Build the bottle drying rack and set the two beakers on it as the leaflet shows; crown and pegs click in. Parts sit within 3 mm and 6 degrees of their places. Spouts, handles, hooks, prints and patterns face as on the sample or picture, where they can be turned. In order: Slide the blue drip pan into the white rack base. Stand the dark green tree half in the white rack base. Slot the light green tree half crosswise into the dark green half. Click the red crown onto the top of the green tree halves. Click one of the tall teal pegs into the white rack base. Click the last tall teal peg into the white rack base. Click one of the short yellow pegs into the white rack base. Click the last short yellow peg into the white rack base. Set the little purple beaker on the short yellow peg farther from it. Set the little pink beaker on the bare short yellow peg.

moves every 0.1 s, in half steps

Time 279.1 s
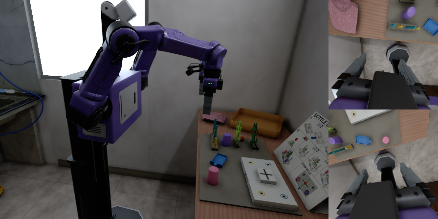C521 R544576449500600500475500403094e467509418 L558590556500600500475500403094e487508518

hold
B499500502
B498500507
B496500515
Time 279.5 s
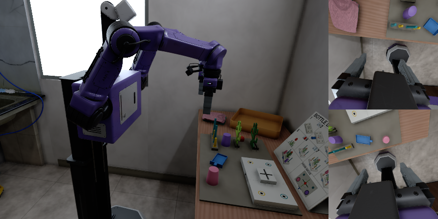C521 R544576451500600500476500403094e467509419 L556590557500600500476500403094e487508519

B493500523
L498500504 B491500530
R498498504 B489500537
B487499544
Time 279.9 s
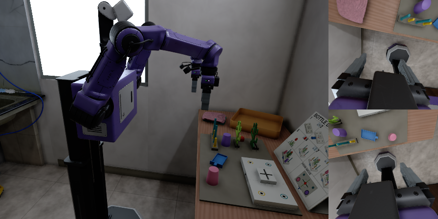C521 R543576463500600500485500401094e469509423 L545590570500600500485500401094e480508524

B485499550
B483499555
L497498502 B482499560
R498500501 B480499566
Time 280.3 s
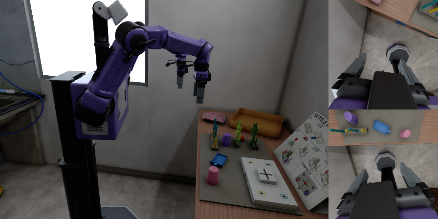C521 R538576484500600500502500400094e472509431 L522590590500600500502500400094e467508533

B479499571
R498500501 B477498575
B476498579
L497500499 B475498580
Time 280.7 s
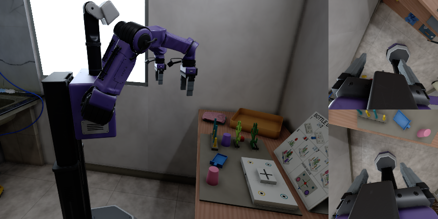C521 R526576510500600500525500403094e473509444 L486590610500600500525500403094e446508542

R497498499 B475498582
B475498584
B474498586
B474498586
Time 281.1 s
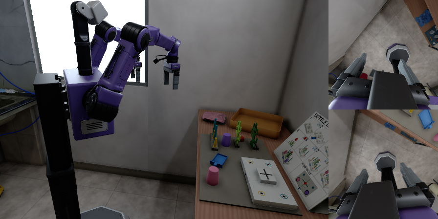C521 R506576535500600500548500412094e471509457 L443590621500600500548500412094e420508546

B474498586
B474498585
B475498583
B476498581
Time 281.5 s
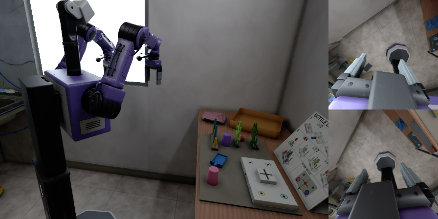C521 R480576554500600500568500427094e466509470 L397590622500600500568500427094e395508543

B476498578
B477498574
B479498570
B480498566
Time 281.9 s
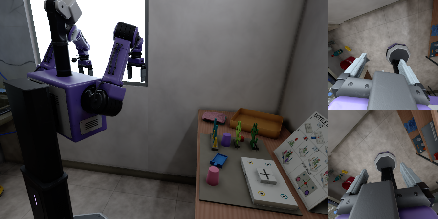C521 R455576564500600500583500444094e459509480 L359590613500600500583500443094e373508535

B481498561
B483498554
B485499548
L503500501 B487499542
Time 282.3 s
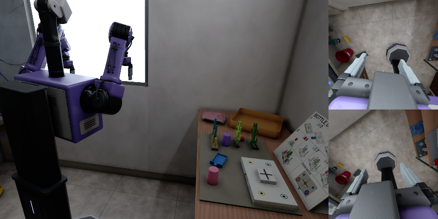C521 R435576568500600500590500457094e452509486 L333590601500600500590500457094e358508526

B489499537
R503500501 L504500502 B492499531
R503500501 B494499523
B496499516
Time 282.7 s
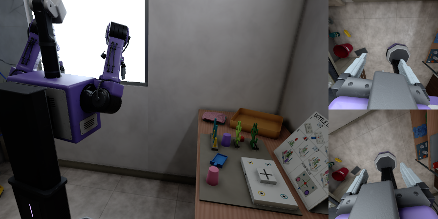C521 R425576570500600500594500465094e448509489 L320590594500600500594500465094e351508521

R504500499 L504500502 B497499508
hold
hold
hold
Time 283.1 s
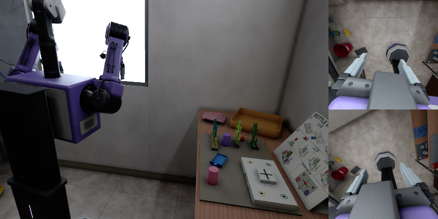C521 R424576569500600500594500465094e447509489 L320590593500600500594500465094e350508520

L500500500
hold
hold
hold
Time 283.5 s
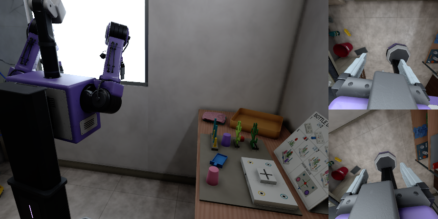C521 R424576569500600500594500465094e447509489 L320590593500600500594500465094e350508520

hold
B500500500
B502500498
B506500491
B512500483
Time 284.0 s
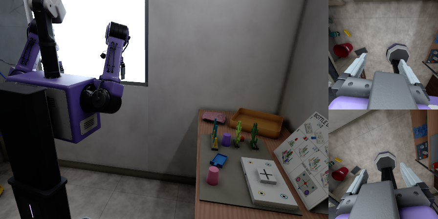C521 R426576569500600500593500464094e448509490 L321590595500600500593500464094e351508521

B519500475
B525499469
R505502504 L506502506 B531499462
B536499456
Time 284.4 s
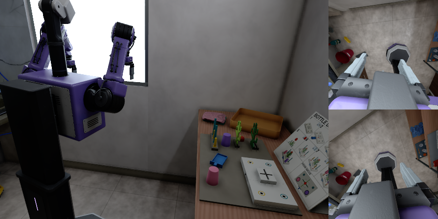C521 R441576573500600500589500455094e455509491 L340590609500600500589500455094e362508533

R503500501 B541499448
L503500501 B546498439
B550497432
R507502500 L507500500 B553497427
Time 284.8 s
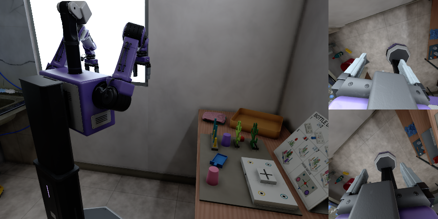C521 R468576577500600500580500440094e468509494 L375590631500600500580500440094e384508552

R506502498 B555497424
B558496420
B559496417
L503498498 B560495416
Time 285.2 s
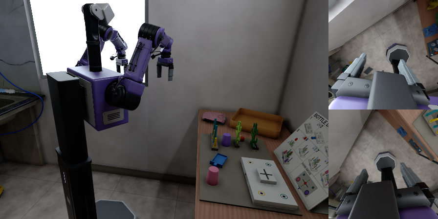C521 R505576575500600500564500423094e485509494 L427590648500600500564500423094e416508569

B560495416
B560495417
B559495420
B557496421
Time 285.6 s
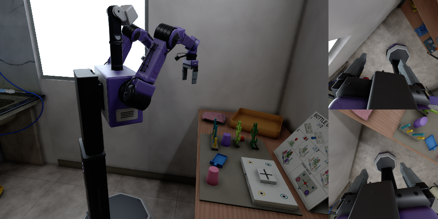C521 R542576562500600500542500409094e502509489 L485590653500600500542500409094e454508579

B554496425
B551496429
B548496434
L497498499 B544497442
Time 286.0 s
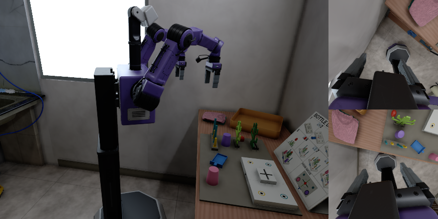C521 R570576544500600500522500402094e515509481 L534590645500600500522500402094e488508580

B539498449
B533498456
L494498502 B528498463
B522499472
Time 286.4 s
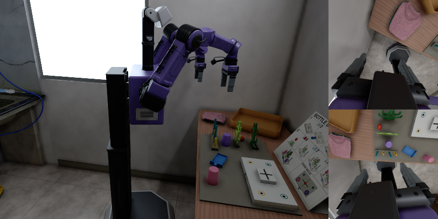C521 R587576529500600500507500400094e523509474 L566590634500600500507500400094e511508576

R496498501 B516499482
B509499489
R494498506 L493500504
hold
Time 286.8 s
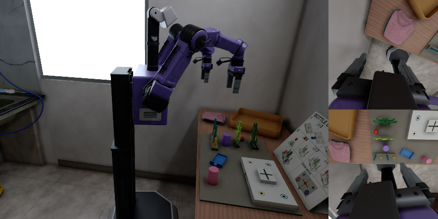C521 R592576525500600500504500400094e526509473 L574590631500600500504500400094e517508575

L494498502
hold
hold
hold
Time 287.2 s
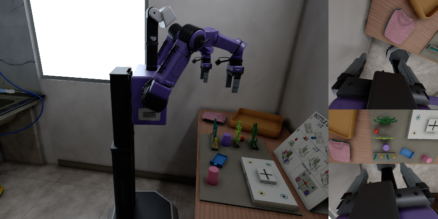C521 R591576525500600500504500400094e526509473 L573590631500600500504500400094e517508575

hold
hold
R497496499 B500500500
R498488497
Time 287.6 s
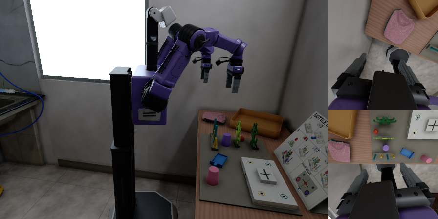C521 R591576525500600500504500400094e526509473 L574590631500600500504500400094e517508575

R496476486
R484464460500496500500
R469458427500492500495
R451464389500484500500e453478388
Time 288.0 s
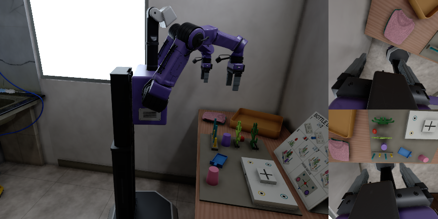C521 R589572520500600500505500400089e523507469 L574590631500600500504500400094e517508575

R437476360500478500494e459498335
R430490345501468502500e473530298
R430502342498460501495e482564287
R436522351498456501500e491594296
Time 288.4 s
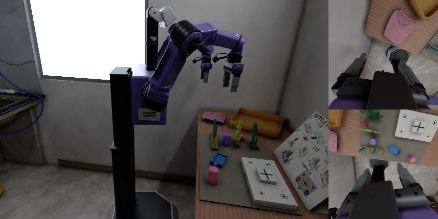C521 R579569498500600501520501402078e517509441 L574590631500600500504500400094e517508575

R443544363498456501494e495620314
R449576378498456501500e500640335
R456606393499454498493e493644361
R463636407497452499500e487638389
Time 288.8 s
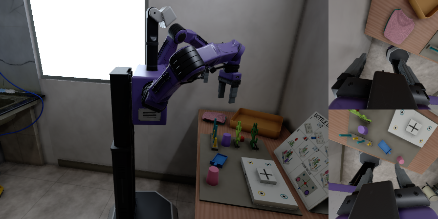C521 R570578477500600501543501410065e516529413 L574590631500600500504500400094e517508575

R468656423497450499500e484630413
R473670441498448501500e485622433
R477676458500448500500e486612449
R482680469500450500500e491598465
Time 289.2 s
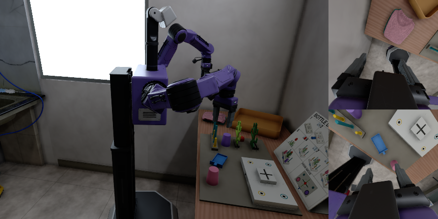C521 R566604467500600500566500425065e514549401 L574590631500600500504500400094e517508575

R487680477500454500500e500582478
R490672485500462500500
R492660488500470500500
R496636493499480498500
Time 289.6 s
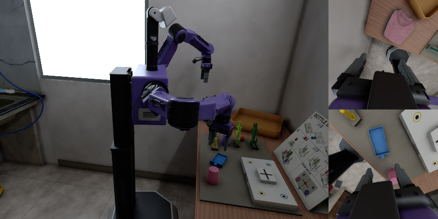C521 R565631463499600500581501442065e515560398 L574590631500600500504500400094e517508575

R497610495499488498500
R499580498
R500554500
R500530500
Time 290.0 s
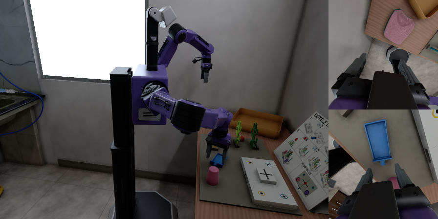C521 R564647463500600500584500446065e518562399 L574590631500600500504500400094e517508575

R500514500
hold
hold
hold
R501508502500500500473
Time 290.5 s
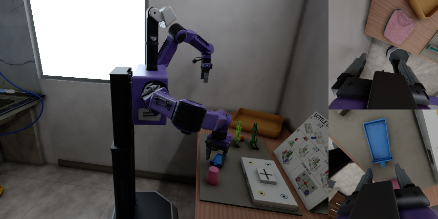C521 R564648463500600500584500446065e519563399 L574590631500600500504500400094e517508575

R501518502500500500465
R502534503
R501544502
R501542502
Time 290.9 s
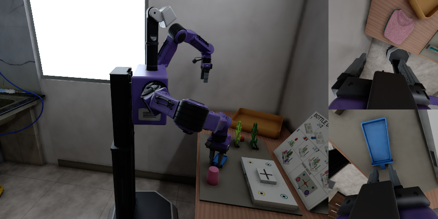C521 R564653463500600500584500446030e521563400 L574590631500600500504500400094e517508575

R500532500
R500518500
hold
hold
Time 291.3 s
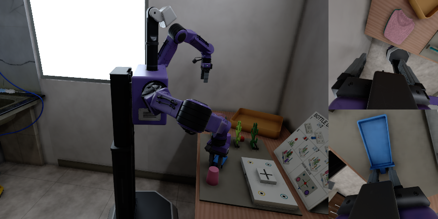C521 R564657463500600500584500446030e523563401 L574590631500600500504500400094e517508575

hold
R500500500500500500478
hold
hold
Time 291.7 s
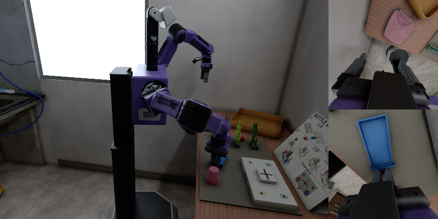C521 R564657463500600500584500446013e523563401 L574590631500600500504500400094e517508575

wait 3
R500486500500508500500e492504495
R499472498500522500500
R499458491500548500500
R499454484500576500500
